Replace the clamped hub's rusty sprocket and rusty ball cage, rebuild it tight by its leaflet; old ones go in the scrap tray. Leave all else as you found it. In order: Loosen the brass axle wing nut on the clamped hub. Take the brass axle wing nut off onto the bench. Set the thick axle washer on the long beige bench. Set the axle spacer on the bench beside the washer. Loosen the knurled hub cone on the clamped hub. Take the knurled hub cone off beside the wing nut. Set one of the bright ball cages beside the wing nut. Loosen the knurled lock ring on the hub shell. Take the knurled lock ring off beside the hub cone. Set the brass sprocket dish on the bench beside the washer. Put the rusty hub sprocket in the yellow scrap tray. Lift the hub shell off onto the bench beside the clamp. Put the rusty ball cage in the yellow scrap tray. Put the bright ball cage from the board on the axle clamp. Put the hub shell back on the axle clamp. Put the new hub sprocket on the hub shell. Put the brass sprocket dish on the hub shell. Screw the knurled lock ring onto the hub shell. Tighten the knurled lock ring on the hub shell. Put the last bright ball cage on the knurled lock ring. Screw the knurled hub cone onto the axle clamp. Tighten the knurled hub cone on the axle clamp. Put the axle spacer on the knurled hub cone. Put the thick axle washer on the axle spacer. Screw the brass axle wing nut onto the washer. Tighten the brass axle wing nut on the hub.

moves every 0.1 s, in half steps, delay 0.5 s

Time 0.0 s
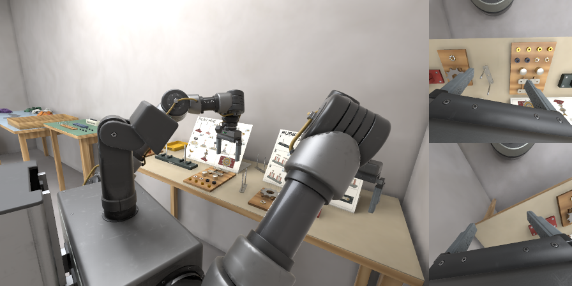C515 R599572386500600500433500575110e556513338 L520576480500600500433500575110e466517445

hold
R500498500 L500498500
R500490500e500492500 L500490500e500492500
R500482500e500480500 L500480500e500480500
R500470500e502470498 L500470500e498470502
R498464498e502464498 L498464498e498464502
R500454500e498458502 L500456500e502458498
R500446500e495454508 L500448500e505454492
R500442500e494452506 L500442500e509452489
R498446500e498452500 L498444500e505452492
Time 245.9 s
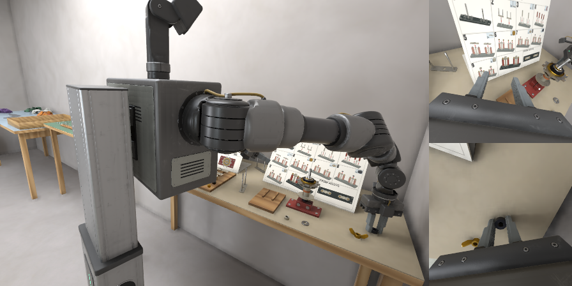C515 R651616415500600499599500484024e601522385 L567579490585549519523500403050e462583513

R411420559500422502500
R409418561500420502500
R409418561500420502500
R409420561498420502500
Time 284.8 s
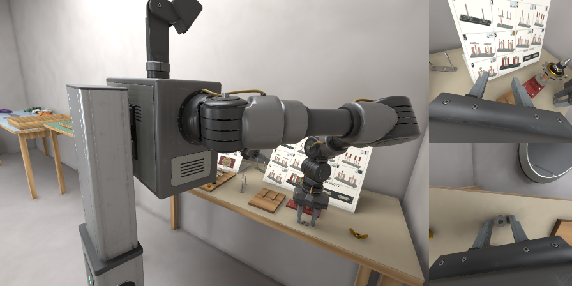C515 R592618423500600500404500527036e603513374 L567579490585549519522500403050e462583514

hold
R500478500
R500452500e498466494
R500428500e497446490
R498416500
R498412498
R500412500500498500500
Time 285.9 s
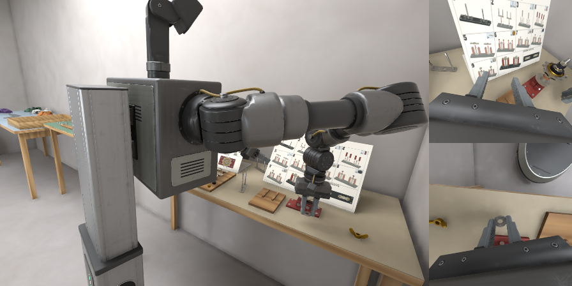C515 R592603423500600500404500527024e602501371 L567579490585549519523500403050e462583514

R526424580500414500500
R529434591500404500500
R528452582500410500500e468462578
R523470566500426498500e471472564
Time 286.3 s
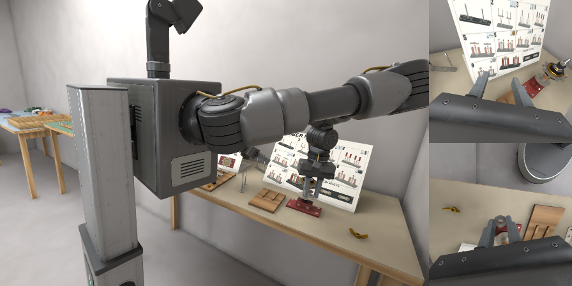C515 R593587424500600501402500521024e601492369 L567579490585549519522500403050e462583514

R515498541502452498500
R506522521502474498500
R504524506
R502512502500498500500
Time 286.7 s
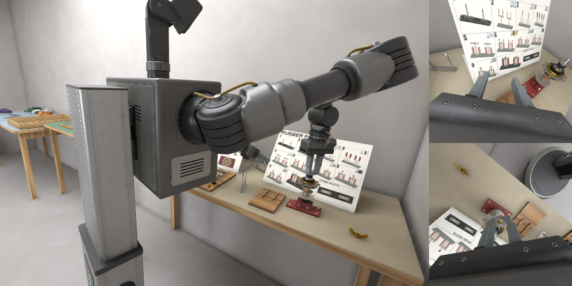C515 R598571439499600500405499468024e596481381 L567579490585549520523500403050e462582514

hold
hold
hold
hold
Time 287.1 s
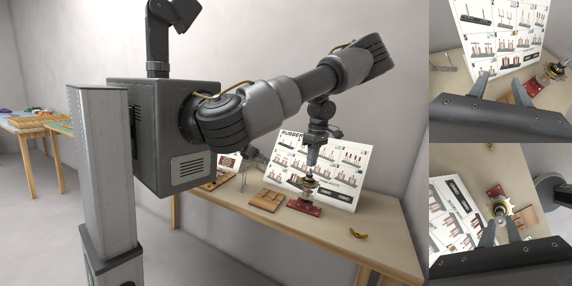C515 R601570449500600500424500435024e592480391 L567579490585549519523500403050e462582514

hold
hold
hold
R500502500
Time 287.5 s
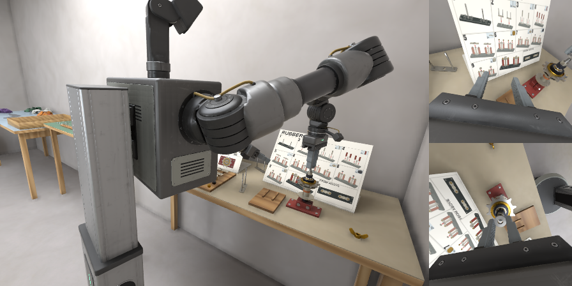C515 R601571449500600500424500435024e592480391 L567579490585549519522500403050e462582514

R500506498
R500508498
R498506498
R498506500
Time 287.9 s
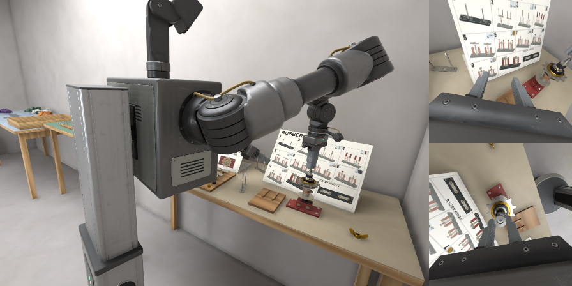C515 R601571449500600500424500435024e592480391 L567579490585549519522500403050e462582514

R500506500
R500508500
R500510500
R500512500
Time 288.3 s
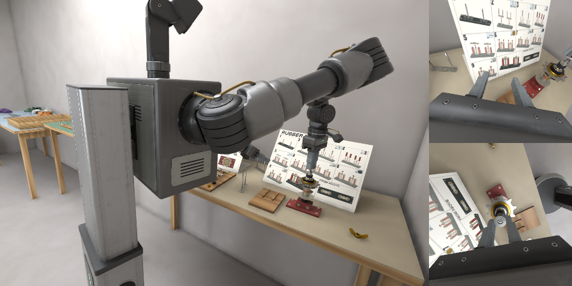C515 R601572449500600500424500435024e592481391 L567579490585549519522500403050e462582514

R500512500
R500512500
hold
hold
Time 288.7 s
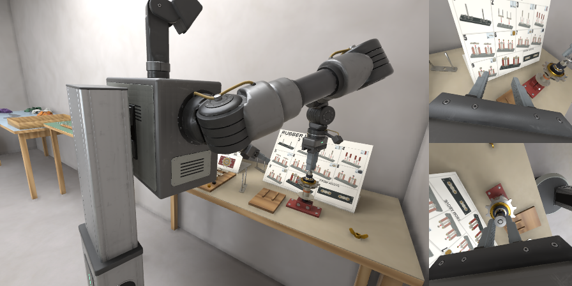C515 R601574449500600500424500435024e593481391 L567579490585549519523500403050e462582514

R500502500
hold
R500502500500500500512
hold
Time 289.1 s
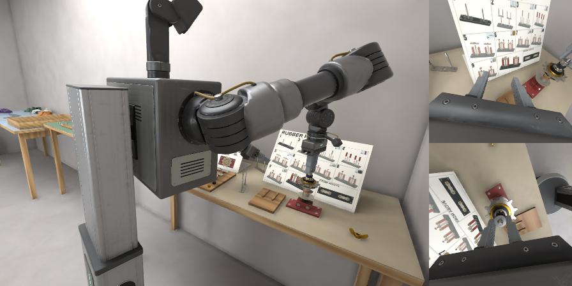C515 R601576449500600500424500435024e593483392 L567579490585549519523500403050e462582514

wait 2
R500492498
R500468496
R509458487500498500494
R525478466500496500500
R541514443500494500500e516504451
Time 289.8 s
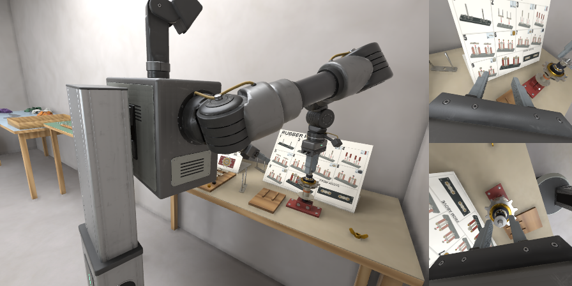C515 R601576449500600500424500435036e593483392 L567579490585549519522500403050e462582514

R556544426500494500500e529534438
R563564417500492500500
R565574411500492500500
R565572411500492500500e528562430
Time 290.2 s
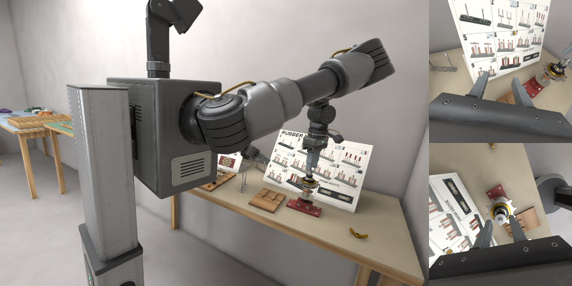C515 R602571447500600500425500434031e593480388 L567579490585549519522500403050e462582514

R563570413500492500500e524566432
R561572413500492500500e519570439
R559570420500492500500
R547562436500494498500
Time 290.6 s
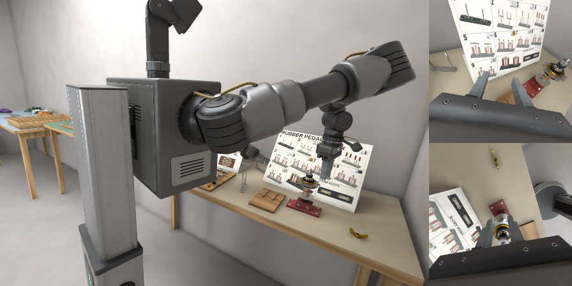C515 R612578434500600500427500431030e598486379 L567579490585549519522500403050e462582514

R529554462500494498500e505544482
R511544483e505542488
Le500502498
R500508500
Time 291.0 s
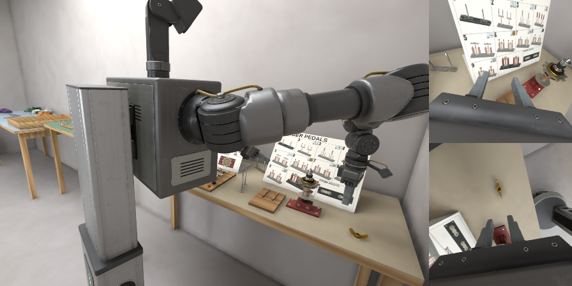C515 R626595415499600500432500427030e603501363 L567579490585549519522500403050e462582514

hold
hold
hold
hold
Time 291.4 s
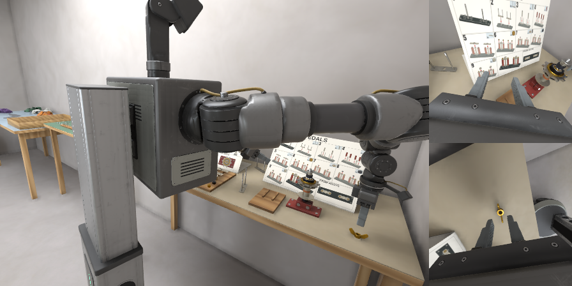C515 R632604407499600500435500424030e604508360 L567579490585549520523500403050e461581515

hold
R500514502500496500500
R500530502500494500500
R500542502
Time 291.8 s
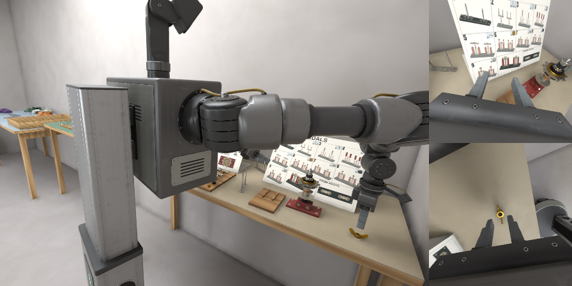C515 R632605407500600500434500424030e604509360 L567579490585549519522500403050e462582514

R500544500
R500540500
R498534500
R498520500
hold
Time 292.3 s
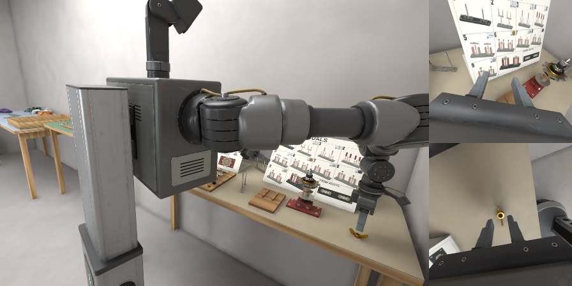C515 R632610408500600500437500423030e604512361 L567579490585549519523500403050e462582514

hold
R500498500500500500478
hold
hold
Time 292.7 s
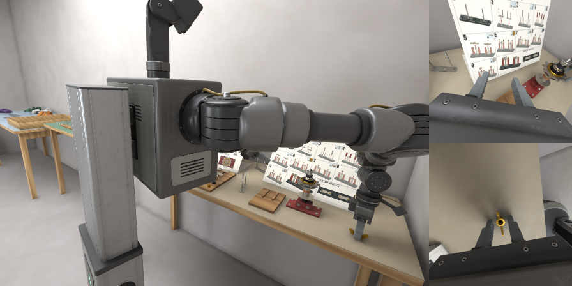C515 R632617408500600500436500423030e604516362 L567579490585549519523500403050e462582514

hold
hold
hold
R498478502
R498454504500498500500
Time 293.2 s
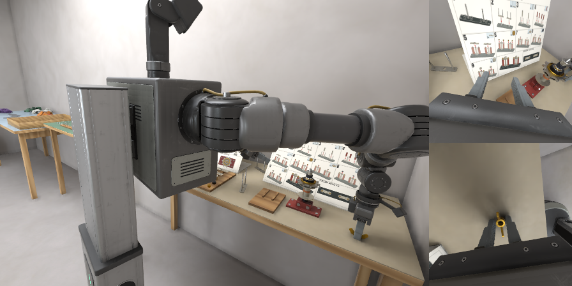C515 R632617408500600500436500423018e604516363 L567579490585549519522500403050e462582514

R493430511500494500500e498452496
R482420521500490500500
R469414540500482500500
R457414559498474500500
R446418574498468500500
R441420582500466500500
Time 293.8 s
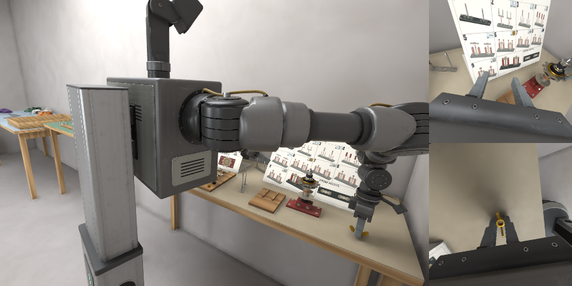C515 R632613408500600500437500423018e604514362 L567579490585549519523500403050e462582514

R439422581500464502500e483442559
R437420583500462502500e479440565
R439422581500464500500e472436568
R439424581500464500500e467434568
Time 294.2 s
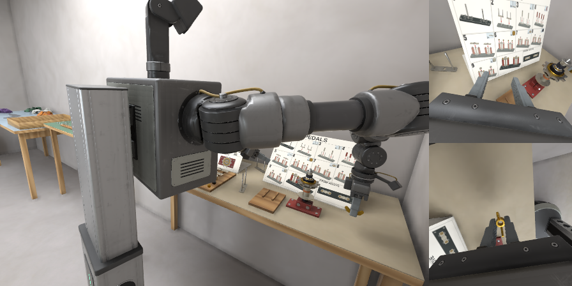C515 R626597415500600500446500416018e603503364 L567579490585549520523500403050e462583514

R448436570500468500500e467444562
R455452559500474500500e472462552
R473488538500484502500
R486518521500490502500
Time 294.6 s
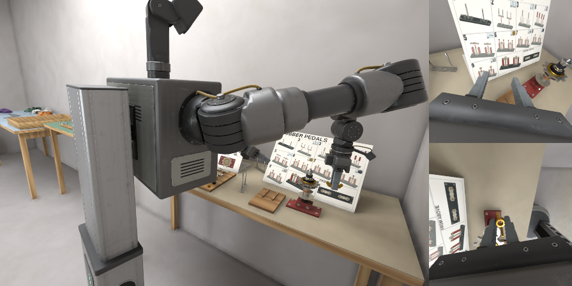C515 R614581431500600500469500405018e600492375 L567579490585549520523500403050e462583514

R496524506
hold
R500500500
hold
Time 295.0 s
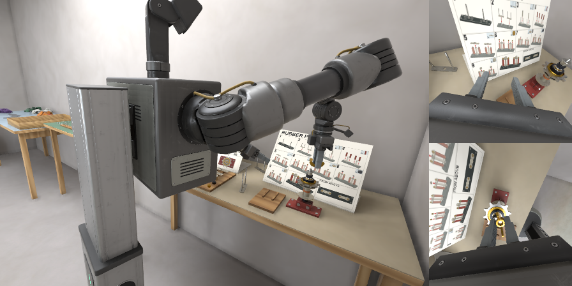C515 R602567447501600500492500400018e593481389 L567579490585549519522500403050e462583514

hold
hold
hold
hold
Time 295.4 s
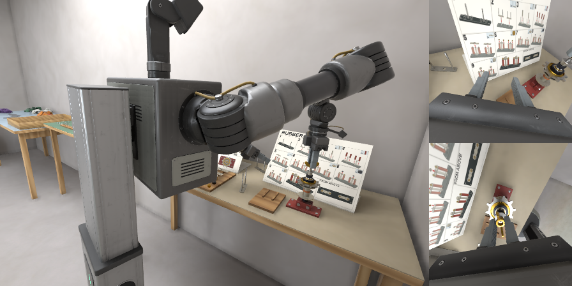C515 R601571448499600500495500400018e593483390 L567579490585549519522500403050e462583514

hold
R498502500
R498506500
R500508500
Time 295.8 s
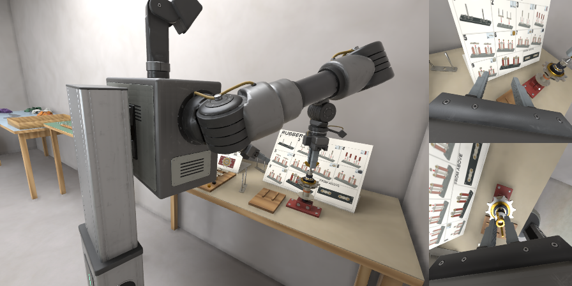C515 R601571449500600500495500400018e593483390 L567579490585549519522500403050e462583514

R500506500
R500506500
R498506500
R498508500
R500510500
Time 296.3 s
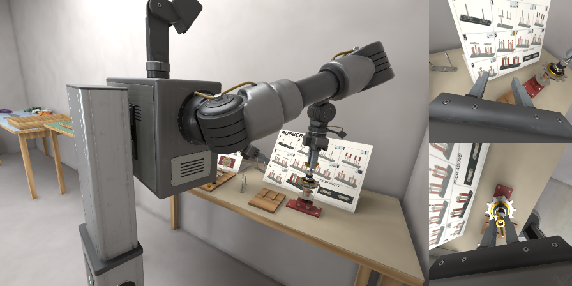C515 R601571449500600500495500400018e593483390 L567579490585549519523500403050e462583514

R500508500
hold
hold
R500502500500546498500
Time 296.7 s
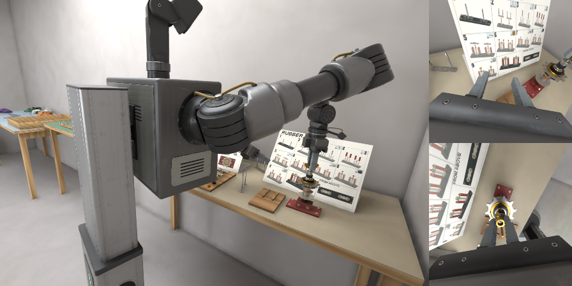C515 R601573449500600500495500400018e594484391 L567579490585549519523500403050e462583514

R500502500500592498500
R500502500500618500500e502504496
R500502500502622500500
R500502500500620500500e500498498
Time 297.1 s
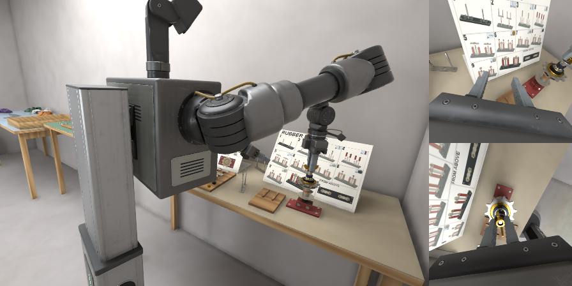C515 R601574449500600500495500400018e594485391 L567579490585549519522500403050e462583514

R500502498500622500500e500498500
R500502498500620500500e500498500
R500502498500620500500e500500498
R500502500500620500500
